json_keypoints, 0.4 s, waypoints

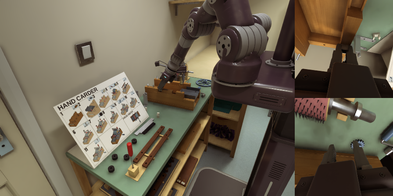R 470 -305 66, -13 22 -97, -87 -48 0, 42. L 492 -70 125, 49 4 -87, -10 100 0, 13. Base. Camera -5 752 581, 52 -70 -48, -82 -56 -7
{"right": {"points": [485.2, -331.3, 181.6, 497.2, -289.6, 65.5, 442.9, -319.7, 65.7]}, "left": {"points": [433.5, -74.9, 230.0, 490.6, -53.3, 125.4, 493.8, -86.2, 125.5]}, "base": [0.0, 0.0, 0.000]}

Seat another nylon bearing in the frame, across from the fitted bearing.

{"right": {"points": [485.3, -331.1, 181.6, 497.2, -289.4, 65.6, 443.0, -319.4, 65.7]}, "left": {"points": [433.1, -75.3, 225.5, 490.9, -60.1, 120.9, 492.8, -80.3, 121.0]}, "base": [-0.1, 0.2, 0.000]}
